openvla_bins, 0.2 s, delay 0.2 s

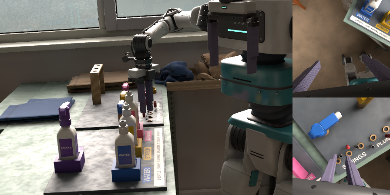R 1 43 1877, 7 96 27, 70 -24 67, 26. L 226 -86 1266, 6 96 27, -57 -19 80, 128. Base. Camera 610, -6 -96 -27

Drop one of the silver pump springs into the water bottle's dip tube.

129 137 131 128 128 128 52 128 128 128 128 128 128 255 128 128 128
